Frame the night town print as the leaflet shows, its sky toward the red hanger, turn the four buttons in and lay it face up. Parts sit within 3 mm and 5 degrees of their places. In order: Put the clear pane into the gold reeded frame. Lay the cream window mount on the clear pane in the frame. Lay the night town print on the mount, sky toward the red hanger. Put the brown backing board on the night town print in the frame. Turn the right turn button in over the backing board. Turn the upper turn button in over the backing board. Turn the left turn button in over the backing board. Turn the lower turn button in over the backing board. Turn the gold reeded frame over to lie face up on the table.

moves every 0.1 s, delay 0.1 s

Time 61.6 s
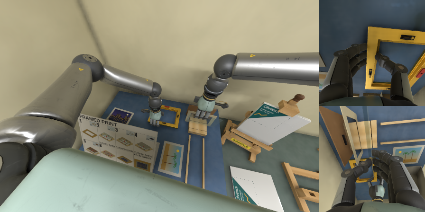C552 R554631334500600500473500404000t500493643i523507646m500507646r477507646e603531287 L490676348500600500524500597016t500516642i523482646m500482646r477482646e430561337 E515552

hold
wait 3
L499500499
hold
hold
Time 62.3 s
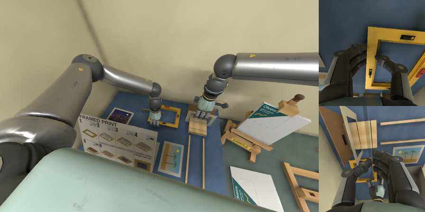C552 R554631334500600500473500404000t500493644i523507646m500507646r477507646e603531287 L490677348501600500524500597016t500516642i523482646m500482646r477482646e430561337 E515552

R492496497502500501500 Lt500491497i500506498m500506498r500506498
R484492494503499502500 L499498499t500499500i500501500m500501500r500501500
R477492492504499502500 L499490499t500501500i500499500m500499500r500499500
R472494492504499502500 L499480499
R468495493504498502500 L500472499501500501500t500500499i500499500m500499500r500499500
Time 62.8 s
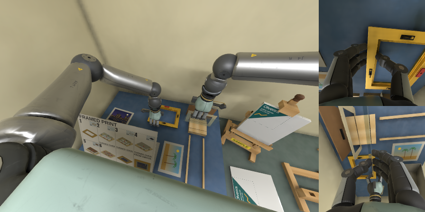C552 R548629332498600504474503403000t500493644i523507646m500507646r477507646e603530287 L489675348500600500524500597019t500518643i523481646m500481646r477481646e429560337 E515552

R467494495504498501500 L500469498501500502500t500500499i500499500m500499500r500499500
R466494497504498501500 L501464499504499506500t500506501i500494500m500494500r500494500
R467495498504497501500 L501462501509499510500t500512502i500491500m500491500r500491500e524472501
R467495499504497501500 L500465507513499508500t500512502i500491500m500492500r500492500
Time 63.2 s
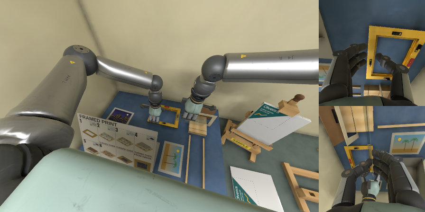C552 R534627331496599510477508403000t500493644i523507646m500507646r477507646e597530291 L490662348496600503523498597022t500519643i523479646m500479646r477479646e430552337 E515552

R469495501504497500500 L494474514514499503500m500494500
R467495504505496500500e473495511 L482484519514500496500r500497500
R466496506506496499500 L469492522514501492500
R466499508507495499500 L461496520513503490500t500502500
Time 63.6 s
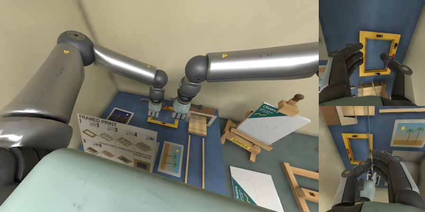C552 R518625332494599516482514403000t500493644i523507646m500507646r477507646e585528296 L486650354492597523522479595042t500530645i523471646m500470646r477471646e428543336 E515552

R469503510507494499500 L461495517511504489500
R476508513508494498500t500521488i500486493 L468494513509503491500
R482512515509494497500 L477495509507502493500e459504481
R491517515510493497500 L489497504e479501489
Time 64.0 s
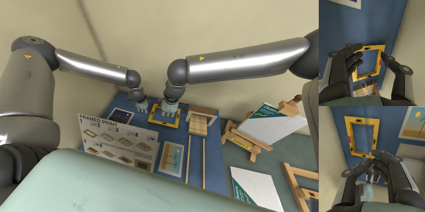C552 R507627337496597526490525404000t500493644i523507646m500507646r477507646e575529301 L471649363507592539522461589044t500531645i523470646m500470646r477470646e403545328 E515552

R497520515509493497500 L499498500501501499500
R501521513508494498500
R503520512508495498500
R502516508506496498500
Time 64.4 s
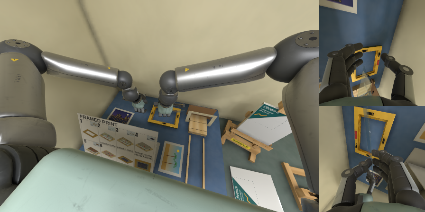C552 R504636345497593537501538407000t500493644i523507646m500507646r477507646e569534303 L468648364511590541522457588044t500532645i523470646m500470646r477470646e396545325 E515552

R501511505505497498500
hold
R501501499
L501499499
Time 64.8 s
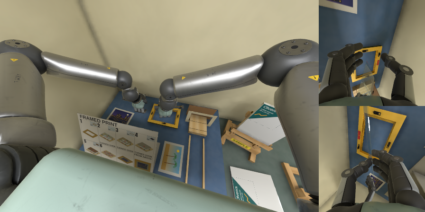C552 R504641348498590544507544410000t500493644i523507646m500507646r477507646e567537304 L468648364511590541522457588044t500532645i523470646m500470646r477470646e396545325 E515552

R502499499
hold
hold
hold
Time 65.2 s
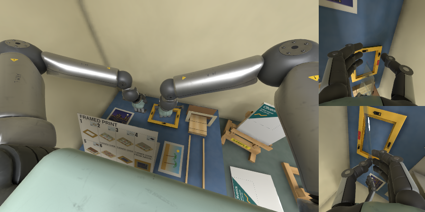C552 R504641348498590544506544410000t500493644i523507646m500507646r477507646e567537304 L468648364511591541522457588044t500532645i523470646m500470646r477470646e396545325 E515552

hold
hold
L502499498
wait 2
L501499499
hold
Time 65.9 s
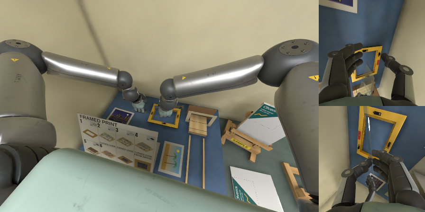C552 R504641348498590544506544410000t500493644i523507646m500507646r477507646e567537304 L468648364511591541522457588044t500532645i523470646m500470646r477470646e397545325 E515552

R497505500501500500500 L503499499496499501500
R492517503502502500500 L506498500489498503500
R491524504504502500500 L507498502484497505500
R494523503505502501500e486517504 L505500503482497506500
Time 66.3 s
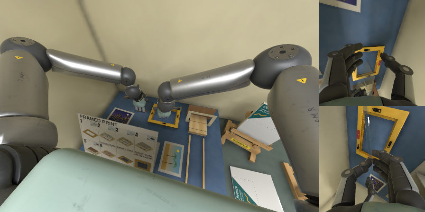C552 R502646350499589545505545411000t500493644i523507646m500507646r477507646e565540306 L470648364507595531521468592044t500532645i523470646m500470646r477470646e400544327 E515552

R498517501505503501500 L499504502481498506500
R498511501504504500500 L491508500482499506500
R496506503503507500500 L479514498482500506500
R493503506503511500500 L466520496482501505500
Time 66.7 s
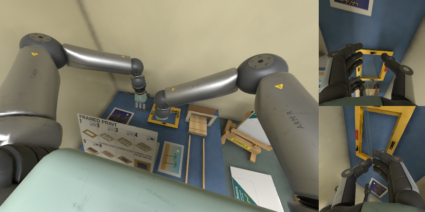C552 R500653351501586551500551414000t500493644i523507646m500507646r477507646e559546306 L467651365498600504520496598044t500532645i523470646m500470646r477470646e409543331 E515552

R493502508503512500500 L457520494484502504500e503510502
R494503508502510500500e484514501 L451519491486503504500
R496503509502510500500e488520501 L450517489488503503500
R496502510502511499500 L451515487490503502500
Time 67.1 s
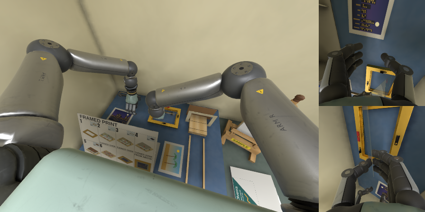C552 R498655355509584553486554417000t500493644i523507646m500507646r477507646e552551307 L448660362492598481523521595044t500532645i523470646m500470646r477470646e410547332 E515552

R497501509502509499500 L451513487491504501500
R499499508501505500500 L449511486491504501500
R501499506 L456509487493503501500
Rm500486493 L467506490495502500500
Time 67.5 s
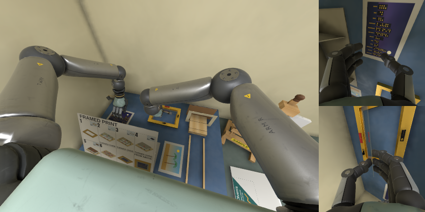C552 R497655360516583553478555420000t500493644i523507646m500507646r477507646e546555307 L426666356489594468528534590044t500532645i523470646m500470646r477470646e404551329 E515552

L480503493497501500500e494509497
L492501496e498507499
Le501504501
hold
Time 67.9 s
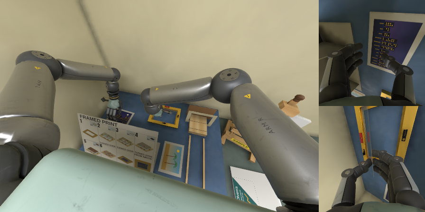C552 R497655360515583553478555420000t500493644i523507646m500507646r477507646e546555307 L418668354489593465529537588044t500532645i523470646m500470646r477470646e400553327 E515552

hold
hold
Lt500486501
Lt500479496
Lt500472488
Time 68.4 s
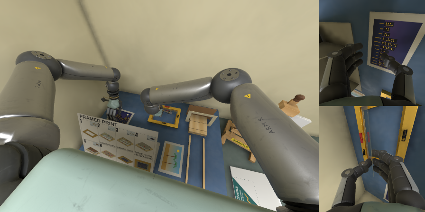C552 R497655360515583553478555420000t500493644i523507646m500507646r477507646e546556307 L418667354489593465529537588042t500529645i523470646m500470646r477470646e400553327 E515552

Lt500473485
Lt500475483
Lt500480484
Rt500520489i500485492 Lt500483485
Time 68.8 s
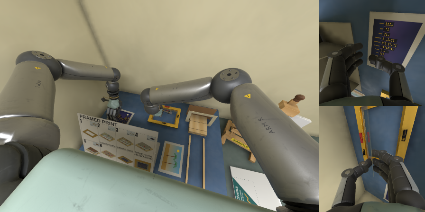C552 R497655360515583553478555420000t500493644i523507646m500507646r477507646e546556307 L418667354489593465529537588011t500498632i523470646m500470646r477470646e400553327 E515552

Lt500485487
Lt500487489
Lt500490488
Lt500494491
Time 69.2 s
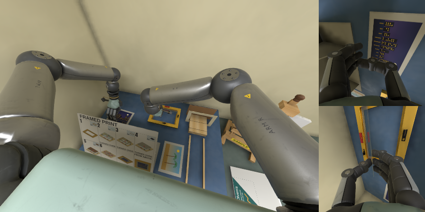C552 R497655360515583553478555420000t500493644i523507646m500507646r477507646e546556307 L418667354489593465529537588000t500479614i523470646m500470646r477470646e400553327 E515552

Lt500497492
Rt500515492i500489495m500489495r500490495 Lt500499495
Rt500505498i500496499m500496499r500496499 Lt500501496
Rt500499500i500501500m500501500r500501500 Lt500501496
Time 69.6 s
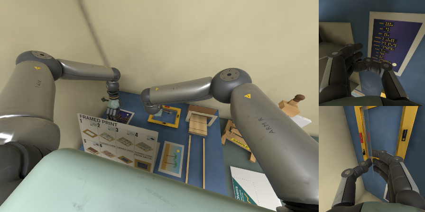C552 R497655360515583553478555420000t500493644i523507646m500507646r477507646e546556307 L418667354489593465529537588000t500474605i523470646m500470646r477470646e400553327 E515552

R501500498 Lt500501496
R501500498499500501500i500501499m500501499
R501501498498500501500t500499499r500501499 Lt500500499
R501502498497500501500t500497500i500502500m500503500r500503500
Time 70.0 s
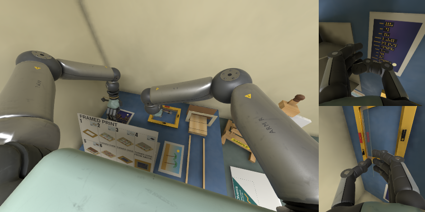C552 R497655360515584552477554419000t500491644i523509646m500509646r477509646e547556307 L418667354489593465529537588000t500475600i523470646m500470646r477470646e400553327 E515552

R501503498496500501500t500492500i500507500m500507500r500507500 Lt500500501
R500504498496500501500t500488501i500511500m500510500r500510500 Lt500499501
R500505498495500501500t500487501i500512500m500512500r500511500 Lt500499502
R500505497495500502500t500487501i500512501m500512501r500512501 Lt500499502
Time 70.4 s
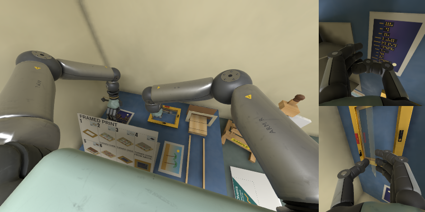C552 R497658359514587547477549416016t500483644i523517646m500517646r477517646e547557307 L418667354489593465529537588000t500474601i523470646m500470646r477470646e400553327 E515552

R500505497495500502500t500487501i500511501m500512501r500512501 Lt500499502
R500506497495500502500t500487500i500511500m500511500r500512500 Lt500500502
R501507498495500502500t500487500i500512500m500511500r500512500 Lt500500502
R501508498495500501500t500489500i500510500m500510500r500510500
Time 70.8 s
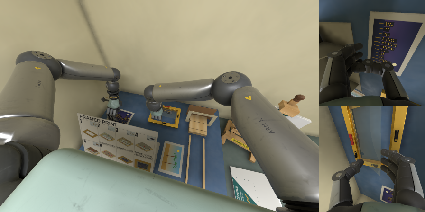C552 R497661359511591540475542412045t500468645i523531647m500531647r477531647e548558307 L418667354489593465529537588000t500473604i523470646m500470646r477470646e400553327 E515552

R501508499495500501500
R501508499495500502500 Lt500500499
R501508499495500502500
R501507500495500501500 Lt500500499
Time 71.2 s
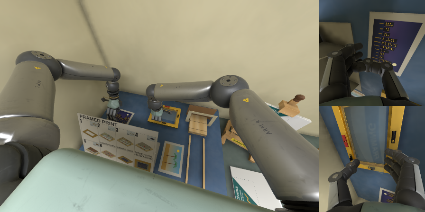C552 R497665359509594533474534410061t500460645i523539647m500539647r477539647e548561307 L418667354489593465529537588000t500473604i523470646m500470646r477470646e400553327 E515552

R501506501496500501500
R501506501497499501500 Lt500500501
R502506500497500501500
R502504501497500501500
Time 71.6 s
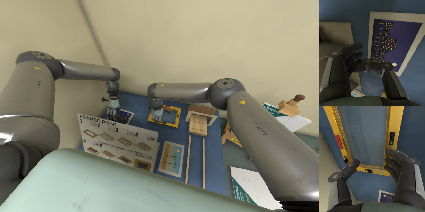C552 R497668359508596527475528407062t500460645i523539647m500539647r477539647e547564306 L418667354489593465529537588000t500473604i523470646m500470646r477470646e400553327 E515552

R501501500 Lt500500498
Lt500500498
R500499495
R499498493
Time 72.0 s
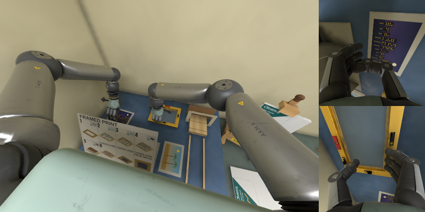C552 R497669360507597525474526407062t500460645i523539647m500539647r477539647e547565306 L418667354489593465529537588000t500473603i523470646m500470646r477470646e400553327 E515552

R499498492 Lt500500501
R500496492
R500485493 Lt500500502
R503472494501499501500 Lt500500502
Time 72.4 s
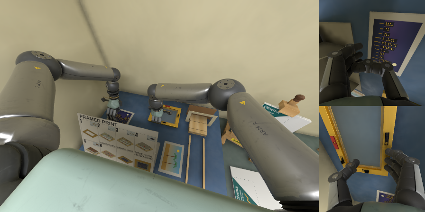C552 R497668357507597525474526407062t500460645i523539647m500539647r477539647e548564306 L418667354489593465529537588000t500473604i523470646m500470646r477470646e400553327 E515552

R515467491502497504500
R529467488504495507500
R538468486505495508500 Lt500500499
R542470484504496506500
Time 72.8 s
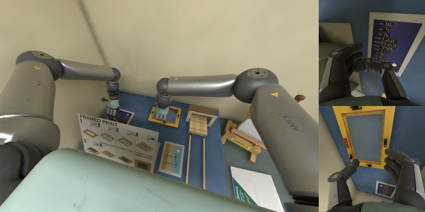C552 R504654353499595530477529407062t500460645i523539647m500539647r477539647e564556306 L418668354489593465529537588000t500473605i523470646m500470646r477470646e400553327 E515552

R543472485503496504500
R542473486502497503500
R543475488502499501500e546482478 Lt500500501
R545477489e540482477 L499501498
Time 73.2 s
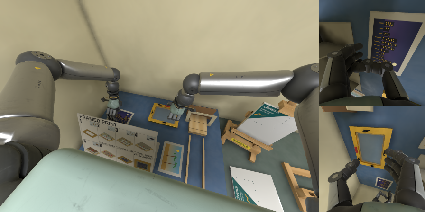C552 R522642347492594534480532407062t500460645i523539647m500539647r477539647e589548299 L418667354489593465529537588000t500473604i523470646m500470646r477470646e399553327 E515552

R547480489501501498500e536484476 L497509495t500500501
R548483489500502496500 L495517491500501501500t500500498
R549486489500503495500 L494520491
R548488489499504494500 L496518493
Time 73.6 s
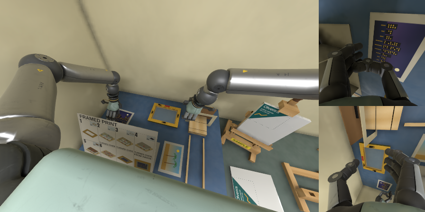C552 R540635343495593535479534408062t500460645i523539647m500539647r477539647e605540289 L416672353488593464529537588000t500473604i523470646m500470646r477470646e399556327 E515552

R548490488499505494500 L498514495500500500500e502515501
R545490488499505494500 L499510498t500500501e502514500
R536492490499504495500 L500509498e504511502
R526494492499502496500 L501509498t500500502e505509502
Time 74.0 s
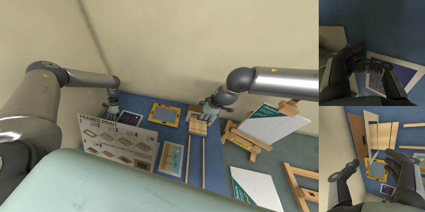C552 R562630338506594534476534409062t500460645i523539647m500539647r477539647e616537279 L415679351488593464529538588000t500473603i523470646m500470646r477470646e399561327 E515552

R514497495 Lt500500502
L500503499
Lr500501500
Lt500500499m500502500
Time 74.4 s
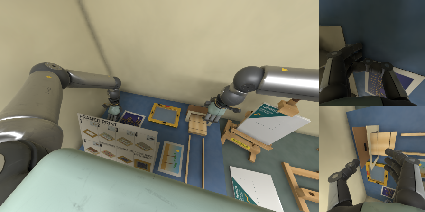C552 R567629337509594533476534409062t500460645i523539647m500539647r477539647e618536276 L415681351488592464529538588000t500473605i523469646m500469646r477469646e400563328 E515552

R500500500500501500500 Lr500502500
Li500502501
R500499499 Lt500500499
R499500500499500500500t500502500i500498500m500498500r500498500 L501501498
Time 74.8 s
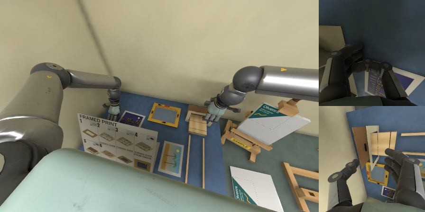C552 R567629337509594533475534409062t500460645i523539647m500539647r477539647e618536276 L415681351487592464529539588000t500474603i523469646m500469646r477469646e400563328 E515552

R495503505495500501500t500505500i500495500m500495500r500495500 L506493496502500499500t500501497
R490507511491500502500 L515486493503500498500
R488510514489500503500t500505500i500495500m500495500r500495500 L526487490505499498500
R488511514488500503500t500505500i500495500m500495500r500495500 L535493486506499498500
